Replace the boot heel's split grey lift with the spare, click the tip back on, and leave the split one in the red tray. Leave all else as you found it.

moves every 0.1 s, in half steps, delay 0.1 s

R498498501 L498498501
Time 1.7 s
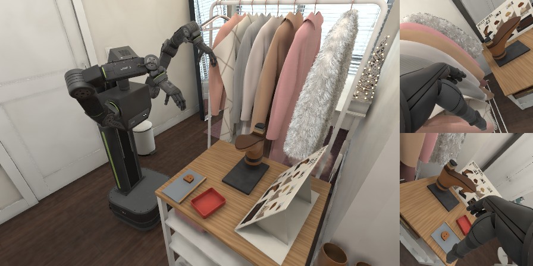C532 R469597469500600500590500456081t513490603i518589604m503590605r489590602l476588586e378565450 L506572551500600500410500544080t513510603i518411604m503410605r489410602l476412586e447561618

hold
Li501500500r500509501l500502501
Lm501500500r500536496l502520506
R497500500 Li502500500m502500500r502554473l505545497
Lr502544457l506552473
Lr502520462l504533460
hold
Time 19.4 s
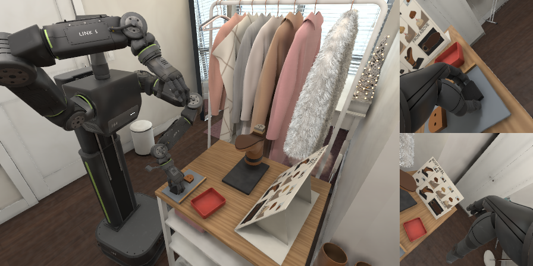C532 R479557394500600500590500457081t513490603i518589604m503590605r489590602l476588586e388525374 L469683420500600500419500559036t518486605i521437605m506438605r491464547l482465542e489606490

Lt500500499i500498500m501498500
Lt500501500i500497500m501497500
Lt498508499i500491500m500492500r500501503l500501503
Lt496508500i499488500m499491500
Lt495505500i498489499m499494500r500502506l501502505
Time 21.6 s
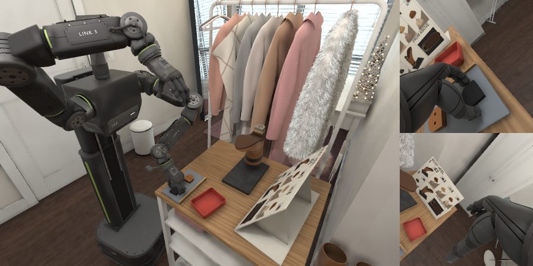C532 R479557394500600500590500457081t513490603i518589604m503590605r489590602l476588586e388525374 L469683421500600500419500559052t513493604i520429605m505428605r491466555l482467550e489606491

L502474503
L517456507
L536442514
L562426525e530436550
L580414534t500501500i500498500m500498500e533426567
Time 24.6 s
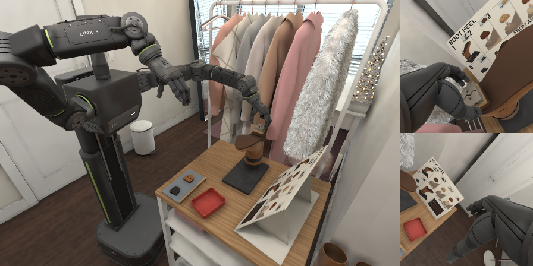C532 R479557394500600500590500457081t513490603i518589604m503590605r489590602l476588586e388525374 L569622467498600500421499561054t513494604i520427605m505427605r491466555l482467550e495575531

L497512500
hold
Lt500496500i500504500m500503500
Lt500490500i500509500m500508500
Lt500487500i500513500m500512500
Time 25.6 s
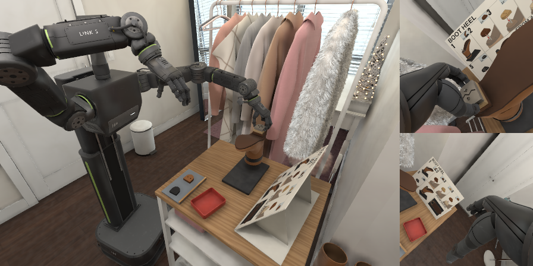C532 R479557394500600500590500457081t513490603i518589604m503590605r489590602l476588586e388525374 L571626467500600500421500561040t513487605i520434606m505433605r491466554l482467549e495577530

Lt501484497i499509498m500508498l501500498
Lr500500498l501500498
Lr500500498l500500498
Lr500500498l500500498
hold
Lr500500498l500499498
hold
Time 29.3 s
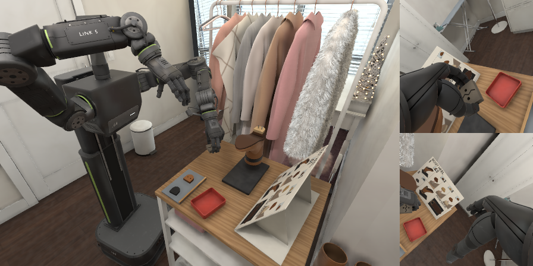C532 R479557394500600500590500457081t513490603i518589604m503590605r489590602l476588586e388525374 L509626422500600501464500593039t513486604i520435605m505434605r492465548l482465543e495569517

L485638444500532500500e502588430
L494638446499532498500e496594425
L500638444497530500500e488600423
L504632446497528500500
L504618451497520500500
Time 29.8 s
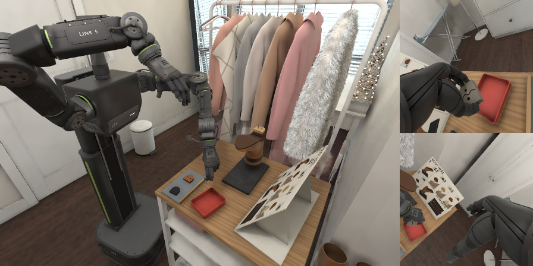C532 R479557394500600500590500457081t513490603i518589604m503590605r489590602l476588586e388525374 L506653410500600501486499599039t513486604i520435605m505434605r492465548l482465543e496586503

L503600459
L503574473
L501552487
L502530496
hold
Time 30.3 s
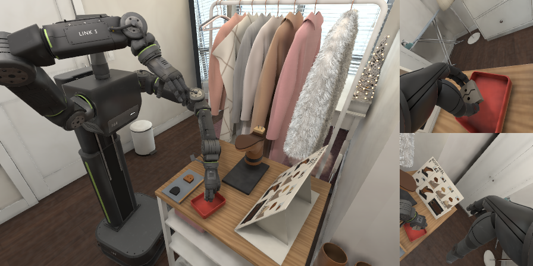C532 R479557394500600500590500457081t513490603i518589604m503590605r489590602l476588586e388525374 L506672402499600501495499600039t513486604i520435605m505434605r492465548l482465543e491601493

hold
hold
hold
hold
Li500508499m499507499r500499499
L498498504
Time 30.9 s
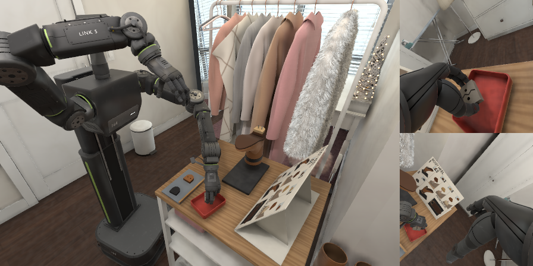C532 R479557394500600500590500457081t513490603i518589604m503590605r489590602l476588586e388525374 L507674402500600500495500600039t513486604i520435605m505434605r492465548l482465543e490603492

hold
L501498504
L500498503
hold
hold
L496508508
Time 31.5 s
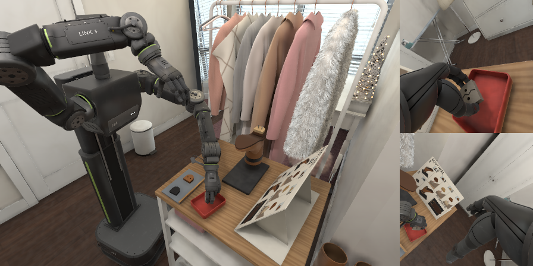C532 R479557394500600500590500457081t513490603i518589604m503590605r489590602l476588586e388525374 L507674402500600500495500600039t513486604i520435605m504434605r492465547l482465543e490603492

L494518512500502500500
L494532512499504498500
L495540511
L497542507
L498536504500502500500
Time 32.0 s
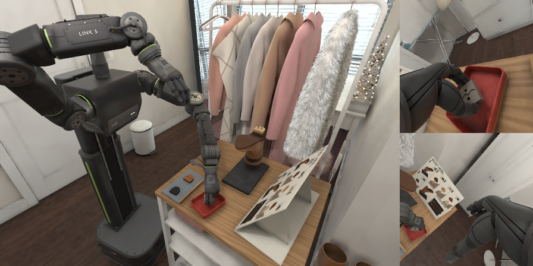C532 R479557394500600500590500457081t513490603i518589604m503590605r489590602l476588586e388525374 L506678403500600500496500600039t513486604i520435605m504434605r492465547l482465543e490605493

L497528502
L497518502t501488498i500506500m500505499
L497510502t500496500i500502500m500502500
Lt500501500i500499500m500499500
Lt500501500m500499500
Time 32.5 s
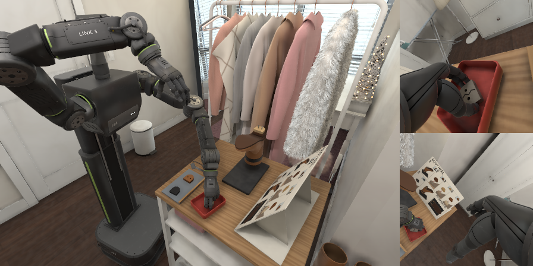C532 R479557394500600500590500457081t513490603i518589604m503590605r489590602l476588586e388525374 L506684403500600500497500600040t513486604i520434605m505434605r492465547l482465543e488610492

Lt500502500i500498500m500498500
Lt500502500i500498500m500498500
Lt500504500i500496500m500496500
Li500498500m500498500r500500501l500500501
Lr500501505l500501503
Lr500501504
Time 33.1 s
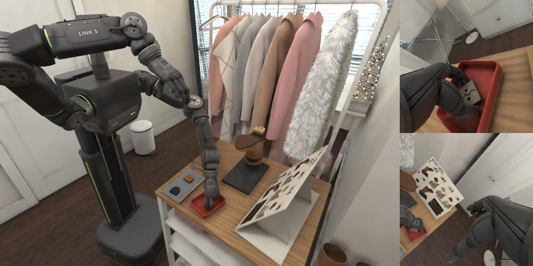C532 R479557394500600500590500457081t513490603i518589604m503590605r489590602l476588586e388525374 L506684403500600500497500600048t513491605i520430605m505430605r492465547l482465543e488610492

Ll501501504
Lm501500500r500502503l501501503
Ll501501503
hold
Lr500500501
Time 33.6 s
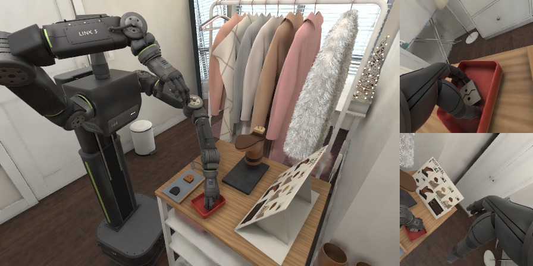C532 R479557394500600500590500457081t513490603i518589604m503590605r489590602l476588586e388525374 L506684403500600500497500600049t513492604i520430605m505430605r492467553l482467549e488610492

Lr500499501l500500501
hold
L498494501r500499501e502492496
L498484501
L498468501500492500500r500500501
L498450504500480500500
L490434514502468499500
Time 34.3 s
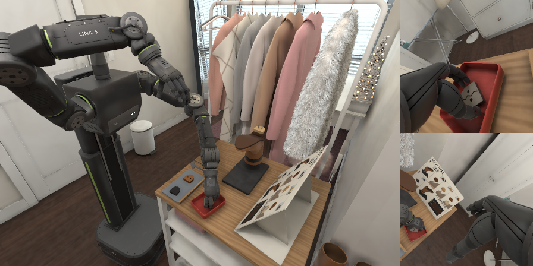C532 R479557394500600500590500457081t513490603i518589604m503590605r489590602l476588586e388525374 L506683403500600500496500600049t513492604i520430605m506430605r492466555l482468550e489608492

L479424532500458500500
L463426555501454502500t500503500i499497500m500497500
L450438575501452502500
L442452587500452500500i500497500
L439464594500452500500
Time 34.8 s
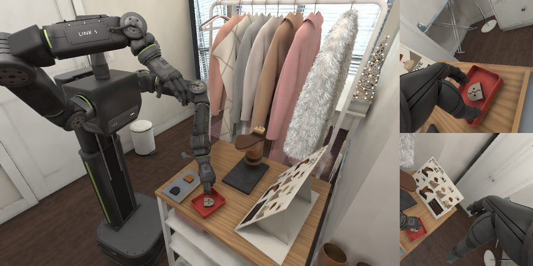C532 R478557394500600500590500457081t513490603i518589604m503590605r489590602l476588586e388525374 L502670410500600501470499596053t513494605i520428605m506428605r492467555l482468550e495593500

L439474597500450500500
L439486597500450500500e503516571
L437506595500450500500e499526557
L440528589500452500500
L449544573500454500500
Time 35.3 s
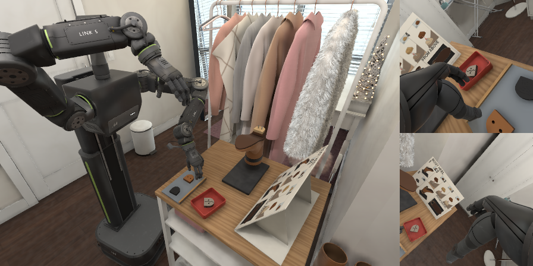C532 R479557394500600500590500457081t513490603i518589604m503590605r489590602l476588586e388525374 L490665429500600500441500580055t513495605i520427605m506427605r492467555l482468550e496595516

L461558552501460502500
L474556533501468502500
L484548516
L491534509
hold
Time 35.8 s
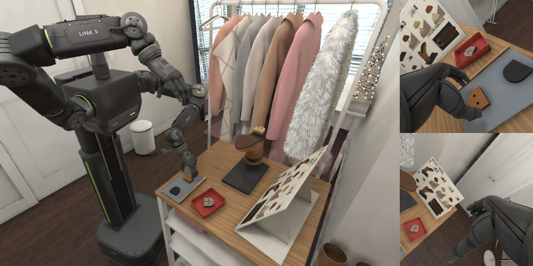C532 R479557394500600500590500457081t513490603i518589604m503590605r489590602l476588586e388525374 L483675439500600500422500563055t513495605i520427605m506427605r492467555l482468550e494605519

hold
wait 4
L500498500
L499500498
hold
hold
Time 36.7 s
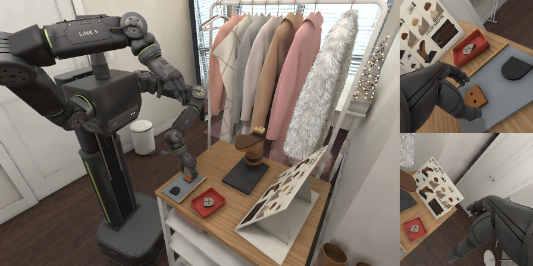C532 R479557394500600500590500457081t513490603i518589604m503590605r489590602l476588586e388525374 L483677439500600500421500562055t513495605i520427605m506427605r492467555l482468550e494607519

L498498501
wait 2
L500508503
L500516503e498504494
L500524503
L498526501499500498500
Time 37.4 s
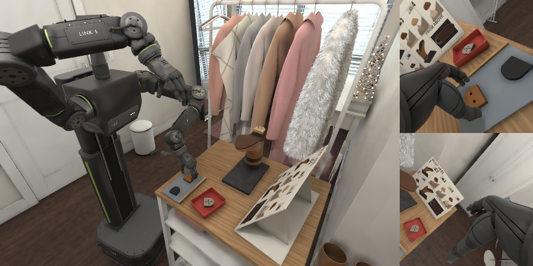C532 R479557394500600500590500457081t513490603i518589604m503590605r489590602l476588586e388525374 L483678439500600500421500562055t513495605i520427605m506427605r492467555l482468550e493607518

L500524500
L498520501
hold
L500506503
hold
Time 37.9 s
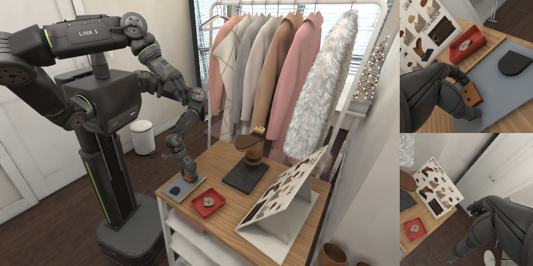C532 R479557394500600500590500457081t513490603i518589604m503590605r489590602l476588586e388525374 L483683439500600500421500562055t513495605i520427605m506427605r492467555l482468550e493609518

Lt500497500i500503500m500503500
Lt500491500i500509500m500508500
Lt500488500i500512500m500512500
Lt500488500i500512500m500512500
Lt500499500i499500500m500500499
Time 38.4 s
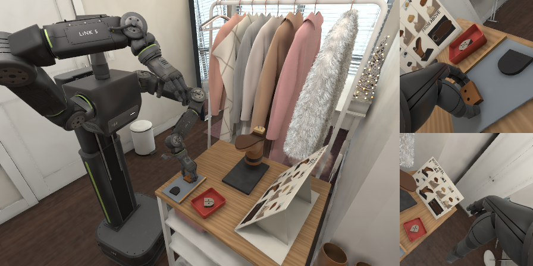C532 R479557394500600500590500457081t513490603i518589604m503590605r489590602l476588586e388525374 L483683439500600500421500562045t513490605i520432605m506432606r492467555l482468550e493610518

Lt501493499i499501500m499501499r500499499l500499499
Lt501486498i499503499m499503498r500500497l500500498
Lt501485498i499506499m500506499
Lt501484497i499510498m500509498l501500498
Lr500500498l501499498
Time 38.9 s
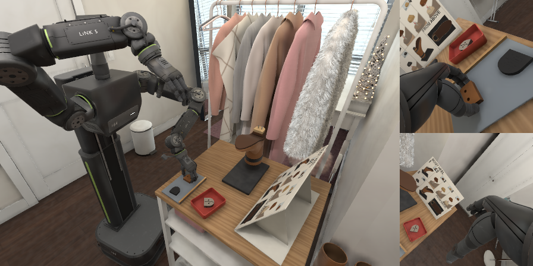C532 R479557394500600500590500457081t513490603i518589604m503590605r489590602l476588586e388525374 L483683439500600500421500562040t513487605i520434605m505434605r492466554l482467549e493610518

Lr500500498
Lr500500498l500500498
hold
Li500508499r500500498l500500498
hold
L498492501
L498480501t500484497r499499498l500499499
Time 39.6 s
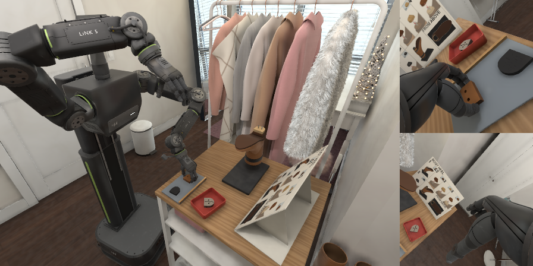C532 R479557394500600500590500457081t513490603i518589604m503590605r489590602l476588586e388525374 L483683439500600500421500562039t513487604i520435605m505435605r492467549l482467545e493610518

L508464504
L524450513
L546436527e513444540
L566422539r500499499l500499499
L579412547
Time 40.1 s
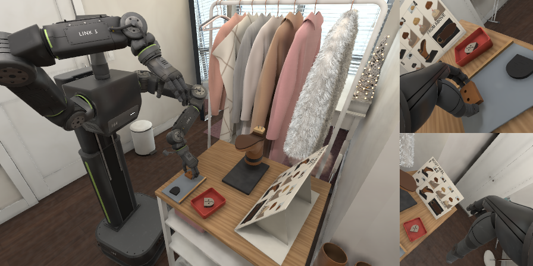C532 R479557394500600500590500457081t513490603i518589604m503590605r489590602l476588586e388525374 L486676440500600500421500562039t512487604i520435605m505435605r491466548l482466544e494605521

L586404549
L586398549
L582394547
L578390545e489428564
L574388543e483430556
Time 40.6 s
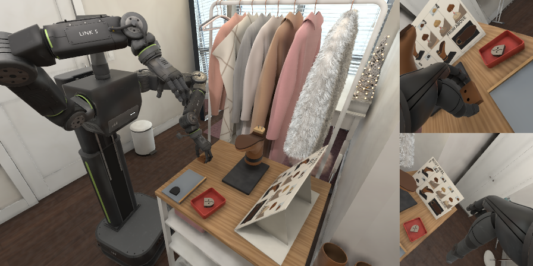C532 R479557394500600500590500457081t513490603i518589604m503590605r489590602l476588586e388525374 L501660449500600500421500562039t512487604i520435605m505435605r492465547l482465543e494590536

L573386541e482434547
L571382538500498500500
L569380535
L569380532
L576384527
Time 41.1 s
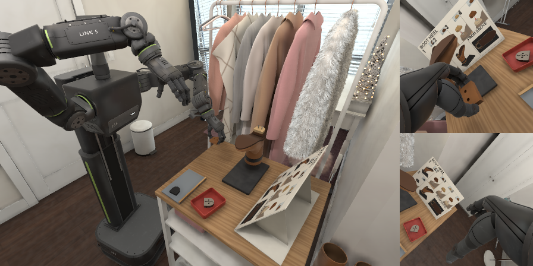C532 R479557394500600500590500457081t513490603i518589604m503590605r489590602l476588586e388525374 L516638457500600500421500561039t512487604i520435605m505435605r492465547l482465543e490578547

L585392523
L597406520e501470487
L612426517e508474473
L622448514t502484497r500499500
L631470513
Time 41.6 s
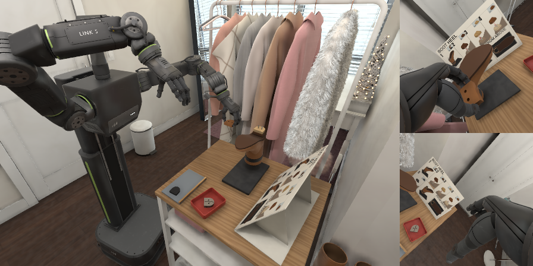C532 R479557394500600500590500457081t513490603i518589604m503590605r489590602l476588586e388525374 L535616463499600500421500561039t512487604i520435605m505435605r492465547l482465543e489571548

L634492513
L635508515
L621520515500498497500
L600532513
L567536509
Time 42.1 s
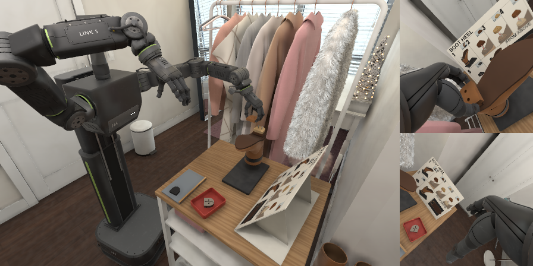C532 R479557394500600500590500457081t513490603i518589604m503590605r489590602l476588586e388525374 L562613465499600500421499561039t513487604i520435605m505435605r492464547l482465543e494573536

L538538505
L514530502
hold
hold
hold
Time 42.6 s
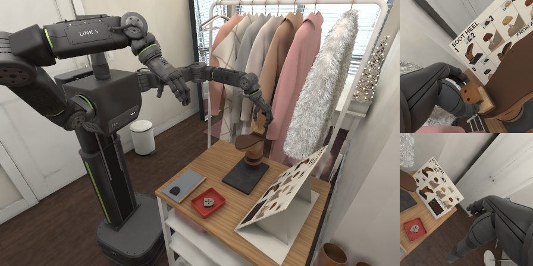C532 R479557394500600500590500457081t513490603i518589604m503590605r489590602l476588586e388525374 L571619467500600500421500561039t513487604i520435605m505435605r492464547l482465543e495577529

hold
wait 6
L496500501
L496502501500498500500
L496504501
L496506501
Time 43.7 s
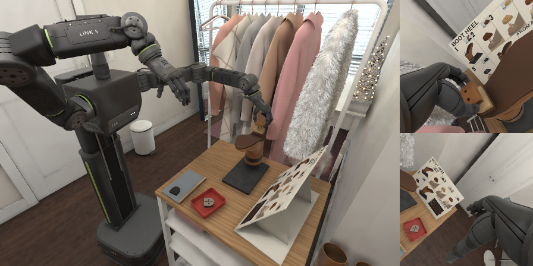C532 R479557394500600500590500457081t513490603i518589604m503590605r489590602l476588586e388525374 L571620467500600500420500561039t513487604i520435605m505435605r492464547l482465543e495577530

L496510501
L496512501
L497512500
L497512500
L497510500e499502496
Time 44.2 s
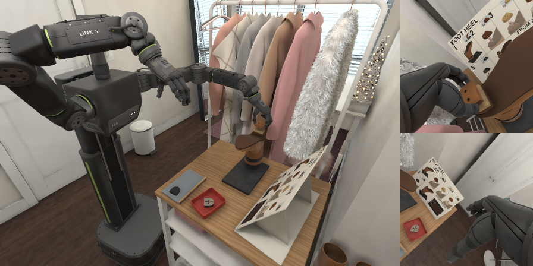C532 R479557394500600500590500457081t513490603i518589604m503590605r489590602l476588586e388525374 L571622467500600500420500560039t513487604i520435605m505435605r492464547l482465543e495578530

L496512501e503498493
L497510500e499502496
L497512500e499506496
L497512500e501508494
L497512500
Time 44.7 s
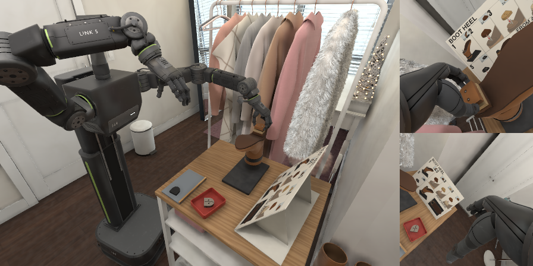C532 R479557394500600500590500457081t513490603i518589604m503590605r489590602l476588586e388525374 L571625467500600500420500560039t513487604i520435605m505435605r492464547l482465543e495578530

L496508501
L496506501
hold
hold
L497498500
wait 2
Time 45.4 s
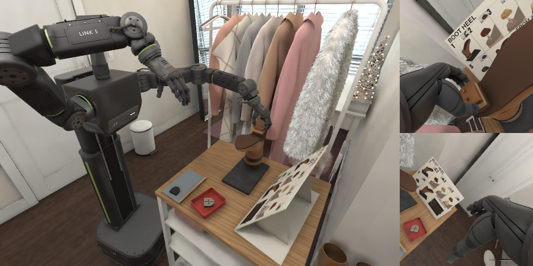C532 R479557394500600500590500457081t513490603i518589604m503590605r489590602l476588586e388525374 L571626467500600500420500560039t512487604i520435605m505435605r492464547l482465543e496579530

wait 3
Lt500492499i499504499m500504499
Lt501500500i500501500m500501500
Lt500501500i500499500m500499500
Lt500501500i500498500m500498500
Lt500501500i500497500m500497500
Lt500502500i500497500m500497500
Lt500505500i500495500m500495500r500500502l500502502
Lt500504500r500501503l500501502
Lr500502506l501502505
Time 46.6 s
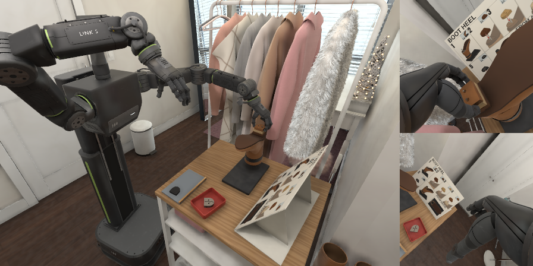C532 R479557394500600500590500457081t513490603i518589604m503590605r489590602l476588586e388525374 L571626466500600500420500560046t512490604i520431605m505431605r492464547l482465543e496579530

L497498502l500500503
Lr500500503l500500502
Lr500500502l500500501
L497492500r500500502l500500501
L497480500l500500501
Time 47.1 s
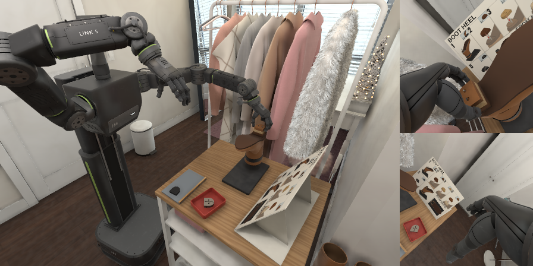C532 R479557394500600500590500457081t513490603i518589604m503590605r489590602l476588586e388525374 L571626467500600500420500560053t512493604i520428605m505428605r492466554l482467548e495579530

L486468498l500500501
L467456491r500500501
L437452483l501501502
L406452474500498500500
L383456465
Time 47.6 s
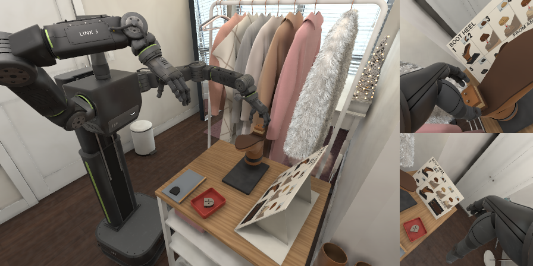C532 R479557394500600500590500457081t513490603i518589604m503590605r489590602l476588586e388525374 L567620465500600500420500560053t512493604i520428605m505428605r492466555l482467549e495576532

L368464458500496500500e483464539
L361474456
L359486453
L359500450501498502500
L363514447500498503500
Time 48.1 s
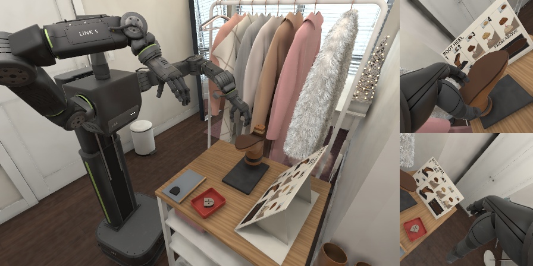C532 R479557394500600500590500457081t513490603i518589604m503590605r489590602l476588586e388525374 L540614456501600500419501558053t512493604i520428605m505428605r492466556l482467550e492569540

L366528445500496503500e506490474
L370542444e510494461
L376556443
L383570445501498502500
L390580445501498502500
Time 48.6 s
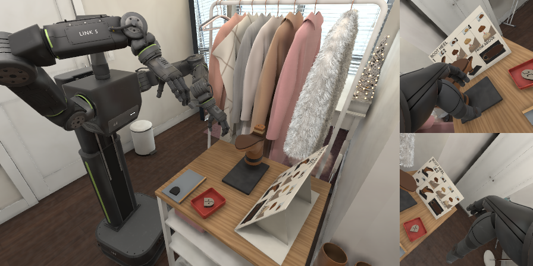C532 R479557394500600500590500457081t513490603i518589604m503590605r489590602l476588586e388525374 L517619447501600500417501556053t512493604i520428605m505428605r492466556l482467550e493568536

L397588448500496500500
L404594447e514528409
L407600448e510526403
L409604451498498501500e503528393
L411606453e495530386
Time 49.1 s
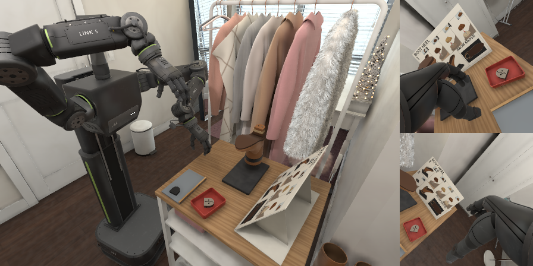C532 R479557394500600500590500457081t513490603i518589604m503590605r489590602l476588586e388525374 L496639434501600500416501555053t512493604i520428605m505428605r492466556l482467550e496573520

L413606453500496500500e491544386
L412606455e482544381
L411606457500496500500e475548381
Re503500500 L410604458e469560390
L416596464e467566408
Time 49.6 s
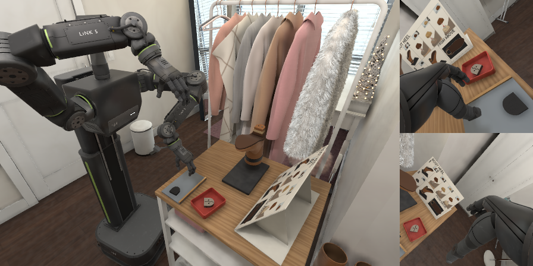C532 R479557394500600500590500457081t513490603i518589604m503590605r489590602l476588586e388525374 L478661425500600501415500553053t512493604i520428605m505428605r492466556l482467550e494580497

L428586470
L446568479
L469554490
L484538499
hold
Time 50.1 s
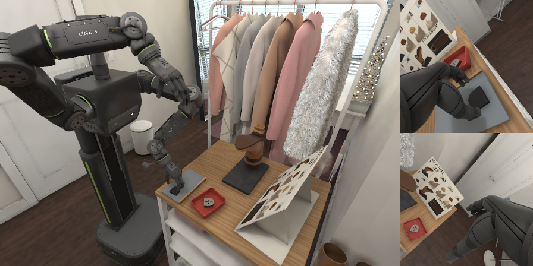C532 R478557394500600500590500457081t513490603i518589604m503590605r489590602l476588586e388525374 L467676420500600501415500552053t512493604i520428605m505428605r492466556l482467550e488593482

hold
L500502503
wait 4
L502498503
hold
hold
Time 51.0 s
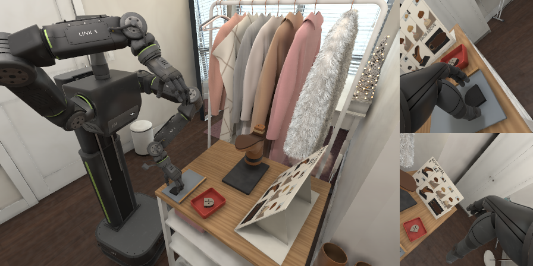C532 R478557394500600500590500457081t513490603i518589604m503590605r489590602l476588586e388525374 L467678420500600500415500552053t512493604i520428605m505428605r492466556l482467550e488595482

hold
hold
L500508500t500499500m500501500
L502516499
L502524499
L503526500
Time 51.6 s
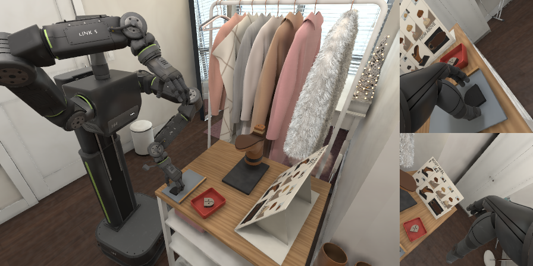C532 R478557394500600500590500457081t513490603i518589604m503590605r489590602l476588586e388525374 L467680419500600500415500552052t512493604i520428605m505429605r492466556l482467550e488596482

L501522502e496514498
L498518501e495506493
L498510501e497504495
hold
hold
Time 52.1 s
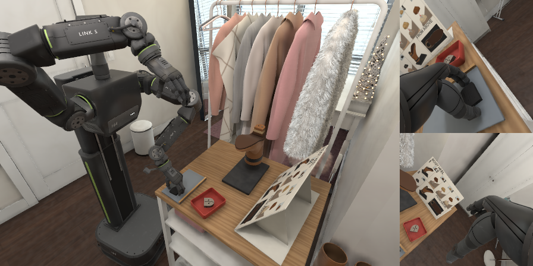C532 R479557394500600500590500457081t513490603i518589604m503590605r489590602l476588586e388525374 L468683419500600500415500552052t512493604i520428605m505429605r492466556l482467550e487598481

Lt500497500i500503500m500503500
Lt500491500i500509500m500508500
Lt500488500i500512500m500512500
Lt500489500i500512500m500512500
Lt500499500i499500500m500500499
Lt501493499i499501500m500501499r500500498l500500499
